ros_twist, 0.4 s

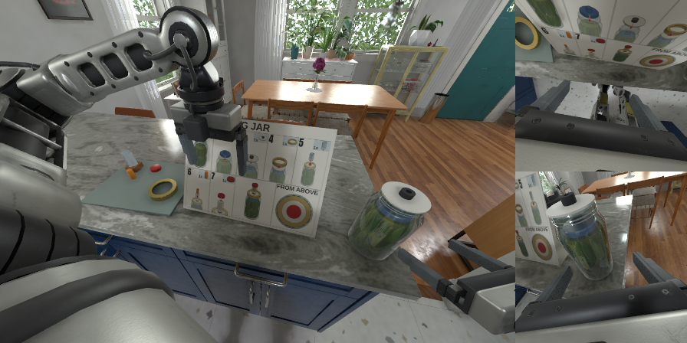R 430 -172 117, 69 59 -42, 65 -76 0, 110. L 315 269 240, 0 0 -100, 22 -98 0, 108. Base. Head 31 40. Camera 113 44 461, 65 40 -64, 52 -86 0

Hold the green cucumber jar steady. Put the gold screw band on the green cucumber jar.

right_twist: {linear: {x: -0.022, y: 0.040, z: -0.011}, angular: {x: 0.11, y: -0.12, z: 0.20}}
right_gripper: {position: 0.110}
left_twist: {linear: {x: -0.072, y: 0.217, z: -0.053}, angular: {x: 0.00, y: -0.01, z: 0.57}}
left_gripper: {position: 0.108}
cmd_vel: {linear: {x: 0.000, y: 0.000}, angular: {z: 0.000}}
head: {pan: 0.00, tilt: 0.00}
